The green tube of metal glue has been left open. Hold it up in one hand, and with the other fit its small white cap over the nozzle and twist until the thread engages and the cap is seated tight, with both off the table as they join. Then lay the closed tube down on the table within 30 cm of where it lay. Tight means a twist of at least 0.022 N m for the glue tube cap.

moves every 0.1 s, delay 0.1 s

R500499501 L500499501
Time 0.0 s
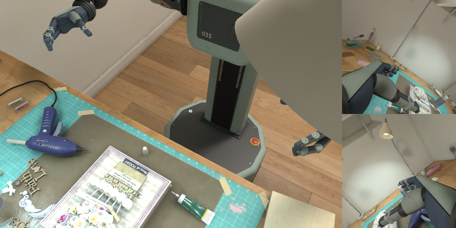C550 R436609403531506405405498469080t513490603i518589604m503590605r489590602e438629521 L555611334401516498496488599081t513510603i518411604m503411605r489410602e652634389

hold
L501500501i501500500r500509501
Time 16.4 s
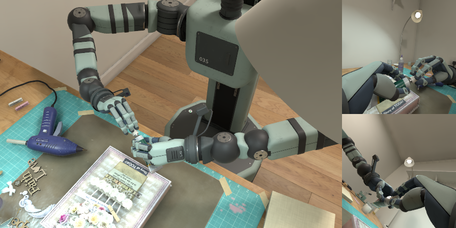C550 R475644359556537426509408461007t512528605i518546606m504550605r490542602e425639468 L480650350429544555569533564019t512478604i519447605m505447605r491464547e601628349

R501499499529520463500
R500499499528519465500
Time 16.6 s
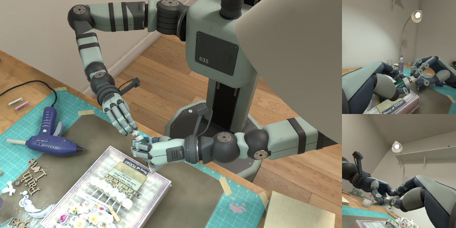C550 R475644359556538426478421443007t512528605i518545606m504550605r490542602e425637470 L480650350429544555569533564019t512478604i519447605m505447605r491464547e601628349

R500499499526517467500e503481498
R501500499525516469500
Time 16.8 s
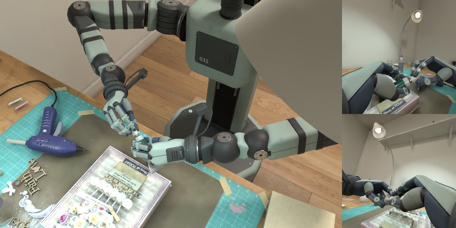C550 R475643358556537426452442434007t512528605i517545606m504550605r490542602e425633471 L480650350429544555569533564019t512478605i519447605m505447605r491464547e601628349

R501500499524515471500
R500499499523515472500e512467482
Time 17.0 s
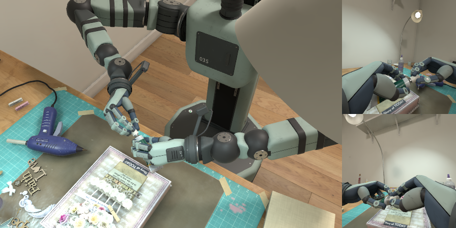C550 R475644358556537426437460433007t512528605i517545606m504550605r490542602e426631470 L480650350429544555569533564019t512478604i519447605m505447605r491464547e601628349

R500500499524515471500
R499500499525516470500
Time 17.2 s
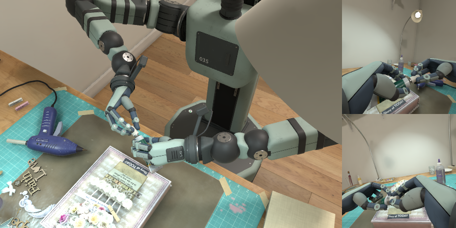C550 R474643358556537426422493437007t512528605i517545606m504550605r490542602e429620465 L480650350429544555569533564019t512478604i519447605m505447605r491464547e601628349

R499500499527518468500
R500500500529519465500e518476478 Lt504488497m500506497
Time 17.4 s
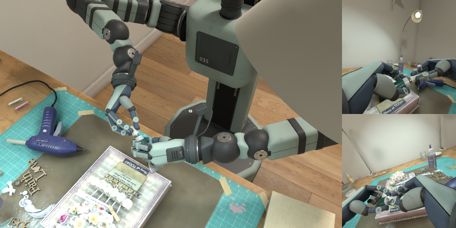C550 R474644358556537426417522448007t512528605i517545606m504550605r490542602e433613461 L480650350429544555569533564019t512478605i519447605m505447605r491464547e601628349

R500501500531520463500t504512496
R500501501531520462500
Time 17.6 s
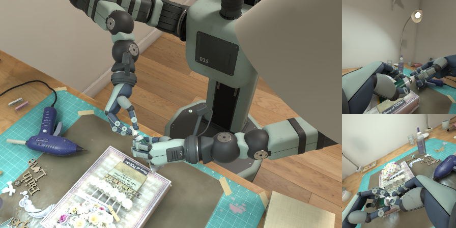C550 R474644358556537425422553467007t512528605i517545606m504550605r490542602e436610457 L480650350429544555569533564019t513478605i519447605m505448605r491464547e601628349

R501501501531519462500
R502501501531519462500 Lt501487497m500504499
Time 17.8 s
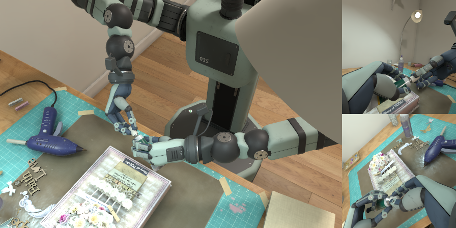C550 R473644358555537425432572486006t512528605i517545606m504550605r490542602e437609456 L480650350429544555569533564019t514479605i519447605m505448605r491464547e601628349

R502501501531519462500
R503501502530519461500e511502479
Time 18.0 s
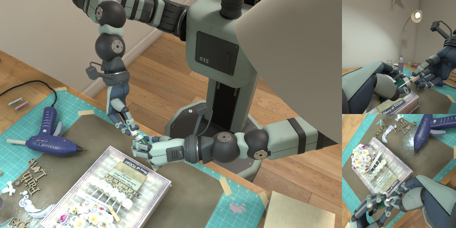C550 R473644358555537425455589511006t513528605i517545606m504550605r490542602e439608451 L480650350429544555569533564019t514479605i519447605m505448605r491464547e601628349

R503501502530519461500
R502500502530519462500e508506481
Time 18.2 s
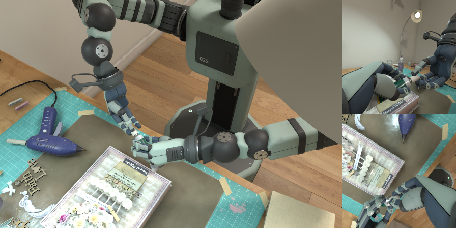C550 R473645358555537425486592536006t513528605i517545606m504550605r490542602e441609447 L480650350429544555569533564019t513478605i519447605m505447605r491464547e601628349

R502500501530519462500
R503500502530519461500e498521485
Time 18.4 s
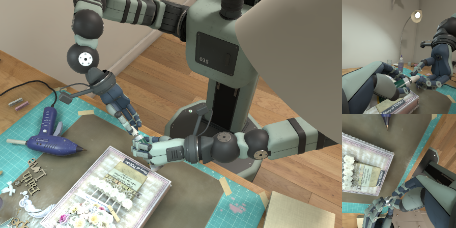C550 R473645358555538425525578558006t513528605i517545606m504550605r490542602e442611442 L480649350429544555569533564019t512478605i519447605m505447605r491464547e601627349

R503500502523515469500
R501499501511507484500t502511497
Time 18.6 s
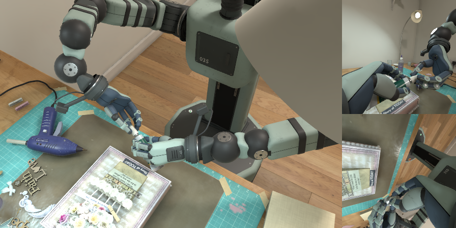C550 R474646358555538425546560565006t513528605i517545606m504550605r490542602e442614441 L480650350429544555569533564019t512478605i519447605m505447605r491464547e601628349

hold
hold
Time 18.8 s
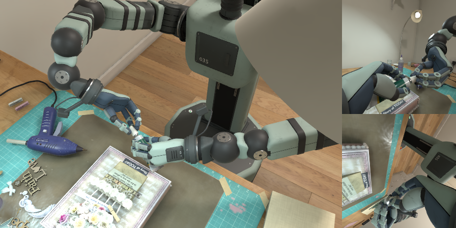C550 R473646358555538425558547567006t513528605i517545606m504550605r490542602e441617440 L479650350429544555569533564019t512478605i519447605m505447605r491464547e601628349

hold
Rt501506499i500496499m500499500 Lt503483495i499509498m500507497
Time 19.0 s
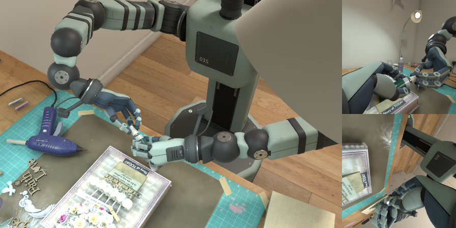C550 R474645358555538426558547567007t512528605i517545606m504550605r490542602e441617440 L480649350429544555569533564019t512478605i519447605m505447605r491464547e601628349

Rt501500500i500499500m500499500 Lt504482494i499509497
R502499501500500500500t500499500i500501500m500501500r500501500 Lm499508496
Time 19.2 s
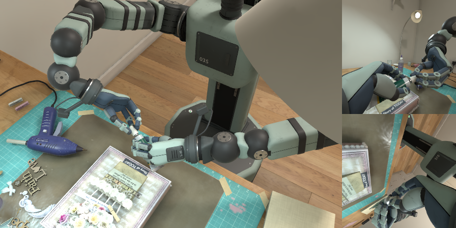C550 R474645358555537426558547567007t512528605i518546606m504550605r490542602e441617440 L480649350429544555569533564018t512478604i519447606m506447605r491464547e601628349

hold
Rt500500499i500501500m500502500r500502500
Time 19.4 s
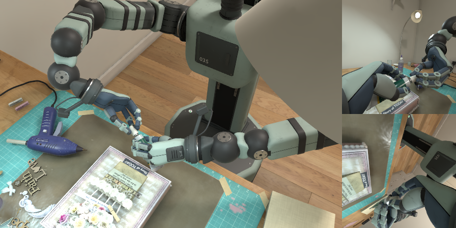C550 R474645358555538425558547567009t512526605i518546606m504550605r490543602e441617440 L480649350429544555569533564018t513478604i520447605m505448605r491464547e601628349

Rt500499500i500502500m500502500r500502500 Lt502487497i499507498m500505498
Rt500496500i500506500m500505500r500506500
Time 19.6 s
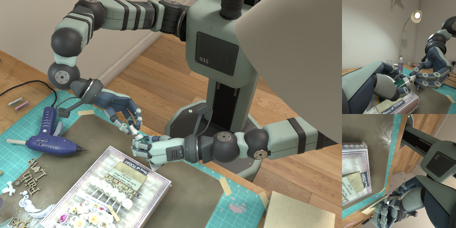C550 R474645358555538426558547567011t512526605i518547606m504551605r490544602e441617440 L480649350429544555570533564018t514478604i520447605m505448605r491464547e601628349

Rt501492500i500512499m500508500r500507499 Lt501487497
Rr500510500
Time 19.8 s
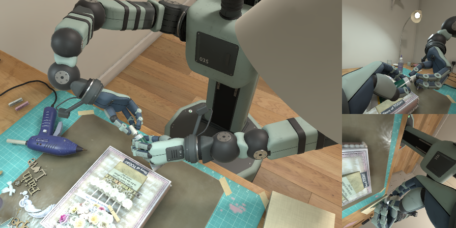C550 R474645358555538426558547567019t512522605i518552606m504555605r490548602e441617440 L479649350429544555570533564018t514478604i519447605m505448605r491464547e601628349

Rt500497500i500506500m500503500r500509500
Ri500502500r500508500
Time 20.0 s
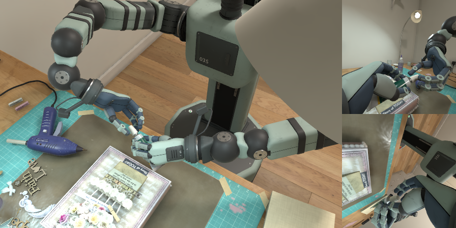C550 R474645358555538426558547567027t513519605i518558605m504559605r490554602e441617440 L479649350429544555569533564018t514478605i519447605m505448605r491464547e601628349

Rt500501500
R501499501498498503500
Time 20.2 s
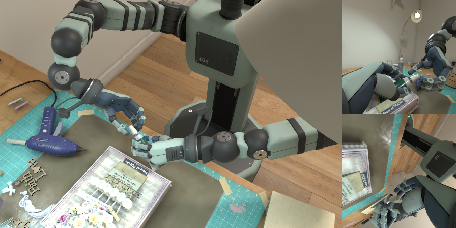C550 R474645358555538426558547567027t513519605i518559605m504559605r490558602e441617440 L479649350429544555569533564018t514478605i519447605m505448605r491464547e601628349

R502498501493495508500
R502497501485491518500t500501500
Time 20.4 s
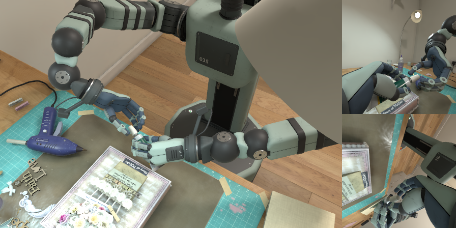C550 R474645358556538426555550567026t513520605i518559605m504559605r490559602e441616440 L479650350429544555569533564018t514478605i519447605m505448605r491464547e601628349

R501498502477486529500
R500498502471481537500
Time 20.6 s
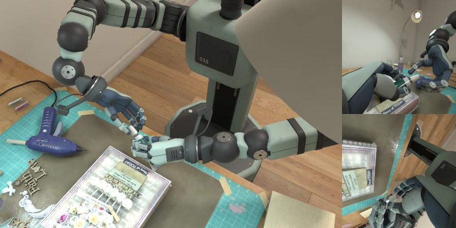C550 R474645358555537426541566563026t513520605i518559605m504559605r490559602e442614441 L479650350429544555569533564018t514478605i519447605m505448605r491464547e601628349

R500499501469480539500
R500499500469480539500
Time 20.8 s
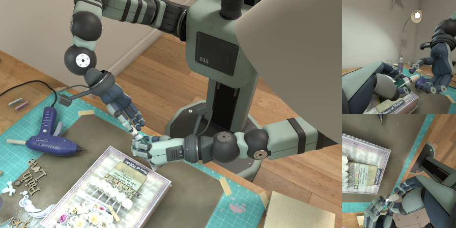C550 R474645358556537426509586550026t513520605i518559605m504559605r490559602e443608445 L480649350429544555569533564018t514478605i519447605m505448605r491464547e601628349

R499499500469480539500
R499499501470481539500
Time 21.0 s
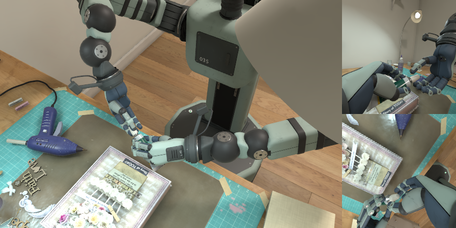C550 R474645358556537426468592522025t513520605i518559605m504559605r490559602e442603452 L480649350429544555569533564018t514478605i519447605m505448605r491464547e601628349

R500499501469481539500
R500499501469480539500
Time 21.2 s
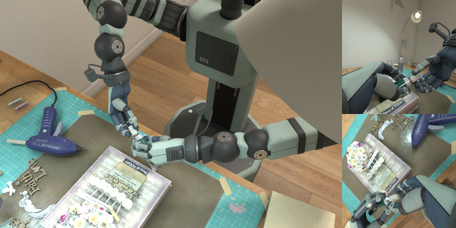C550 R474645358555538426447585503025t513520605i518559605m504559605r490559602e442602455 L480649350429544555569533564018t514478605i519447605m505448605r491464547e601628349

R500499500469480539500 Lt500486496m500504498
R500499500469480539500
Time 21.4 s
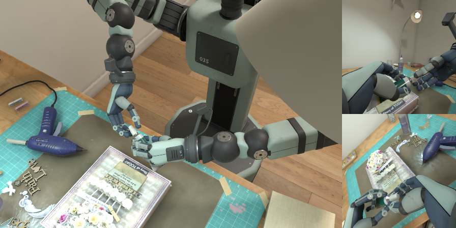C550 R474645358556538426422556470025t513520605i518559605m504559605r490559602e440602461 L480649350429544555569533564018t513478604i519447605m505448605r491464547e601628349

R500498500469480538500
R500499501471481536500e482523514
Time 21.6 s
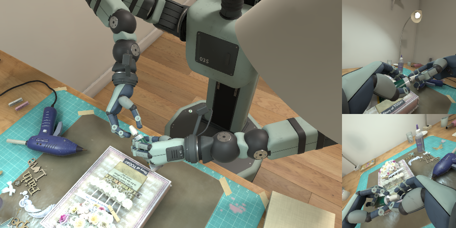C550 R475644358556538426417523449025t513520605i518559605m504559605r490559602e436606464 L480649350429544555569533564018t512478604i519447605m505447605r491464547e601628349

R499499501475484531500e487517513
R500499501477485528500e487520510
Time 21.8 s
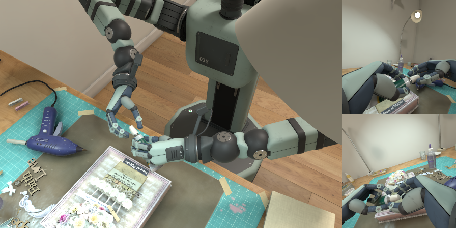C550 R475644358556538426420500440025t513520605i518559605m504559605r490559602e435608465 L479650350429544555569533564018t512478604i519447605m505447605r491464547e601628349

R501499501477486527500
R500499501477486528500
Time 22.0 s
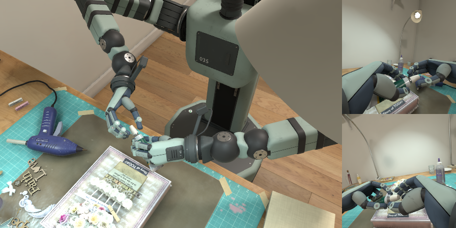C550 R475644358556538426430475433025t513520605i518559605m504559605r490559602e432612468 L480649350429544555569533564018t512478604i519447605m505447605r491464547e601628349

R499499501476485529500
R500498501474483532500
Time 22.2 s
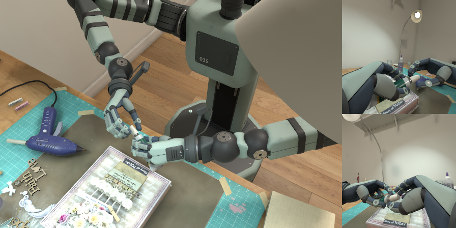C550 R475644358555538426449445434025t513520605i518559605m504559605r490559602e428622468 L479650350429544555569533564018t512478604i519447605m505447605r491464547e601628349

R500499501470480536500
R501499501468479539500
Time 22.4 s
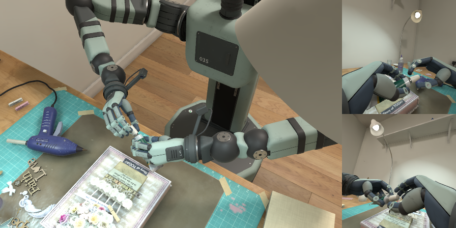C550 R474644358555538426468428439025t513520605i518559605m504559605r490559602e427624468 L479650350429544555569533564018t512478604i519447605m505447605r491464547e601628349

R501500501468479540500
R502499501468479540500
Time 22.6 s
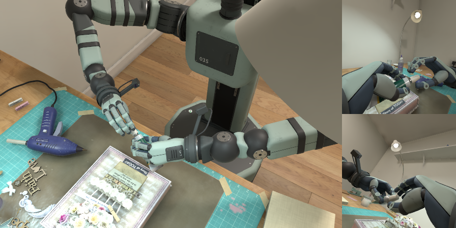C550 R474644358555538426509409460025t513520605i518559605m504559605r490559602e427628463 L479650350429544555569533564018t512478604i519447605m505447605r491464547e601628349

R502500502468479540500
R502500502469479539500
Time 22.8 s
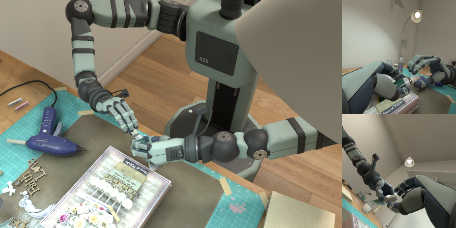C550 R475644358555537425541410486025t513520605i518559605m504559605r490559602e429628458 L479650350429544555569533564018t512478604i519447605m505447605r491464547e601628349

R501500501469479539500
R501500501470480539500
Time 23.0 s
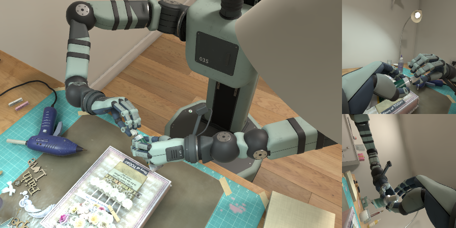C550 R475644358555537425561421505025t513520605i518559605m504559605r490559602e430628455 L479650350429544555569533564018t512478604i519447605m505447605r491464547e601628349

R501500502470480538500
R501499502480486526500
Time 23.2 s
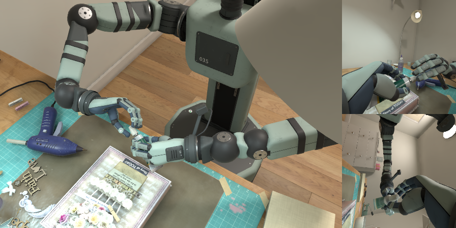C550 R474644358555537425578446531025t513520605i518559605m504559605r490559602e433626449 L479650350429544555569533564018t512478604i519447605m505447605r491464547e601628349

R501500501492494511500
hold
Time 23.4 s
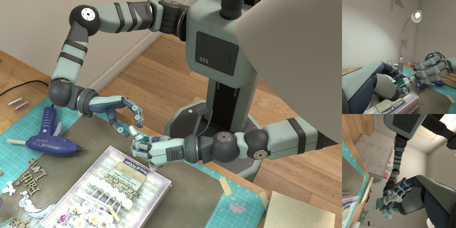C550 R475644358555537426583464543025t513520605i518559605m504559605r490559602e435625444 L480650350429544555569533564018t512478604i519447605m505447605r491464547e601628349

Lt502487497
R501499501
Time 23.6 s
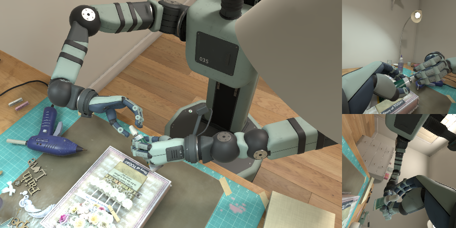C550 R475644358556537426582464544025t513520605i518559605m504559605r490559602e435625444 L479649350429544555569533564019t512478604i519447605m505447605r491464547e601628349

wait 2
R502499502
hold
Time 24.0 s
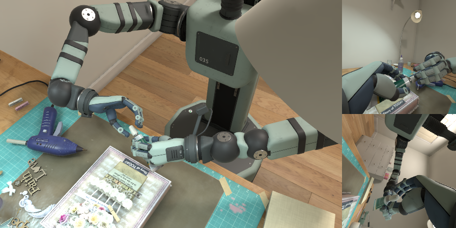C550 R475644358556537426582464544025t513520605i518559605m504559605r490559602e435625444 L479649350429544555569533564019t513478604i519447605m505447605r491464547e601628349

hold
hold
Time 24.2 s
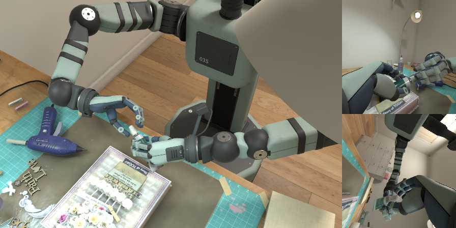C550 R475644358556537426582464543025t513520605i518559605m504559605r490559602e435624444 L479649350429544555569533564019t513478604i519447605m505447605r491464547e601628349

R499500501t500504500i500497500m500497500r500498500
R498500501t500506500i500495500m500495500r500496500
Rt500506500i500495500r500496500
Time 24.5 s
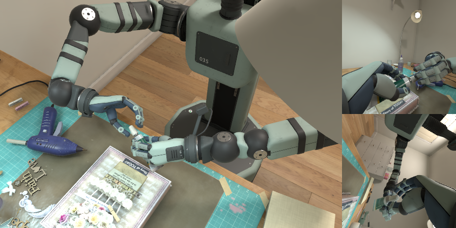C550 R474645358556537426582464544022t513522605i518557605m504557605r490558602e435625444 L479650350429544555569533564019t513478604i519447605m505447605r491464547e601628349

Rt500505500i500495500m499495500r500496500
Rt500505500i500495500m499495500r500496500
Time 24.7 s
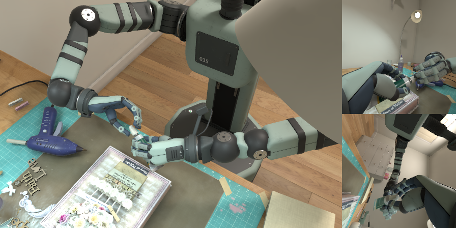C550 R474645358556537426582464544016t513525605i518554605m504554605r490556602e435625444 L479650350429544555569533564019t513478604i519447605m505447605r491464547e601628349

Rt500505500i500495500m500495500r500496500
Rt500501500i500494500m500495500r500496500
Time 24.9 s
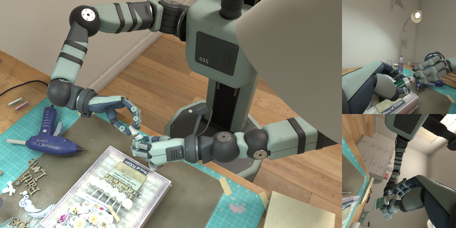C550 R474645358556537426582464544011t513527605i518552605m503552605r490553602e435625444 L479650350429544555569533564019t513478604i519447605m505447605r491464547e601628349

Ri500499500m500495500r500496500
Rt500504499i500498499m500499500r500495500
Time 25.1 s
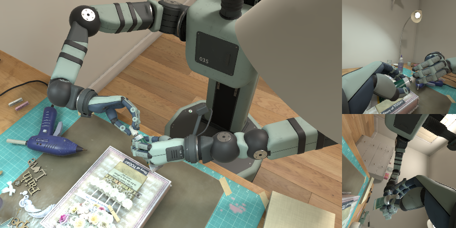C550 R474645358556537426582464544009t513528605i518550606m503549606r490551602e435625444 L479650350429544555569533564019t513478604i519447605m505447605r491464547e601628349

Rt501511497i499496498m500500499r500493500
Rt501516495i499492497m500499498
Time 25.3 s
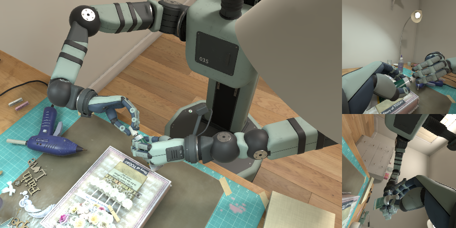C550 R474644358556537426582464544009t513527605i518550606m503548606r490548602e435625444 L479650350429544555569533564019t513478604i519447605m505447605r491464547e601628349

R501499501502502497500t501513496i499493498m500497498
R501499501513509484500e491508512
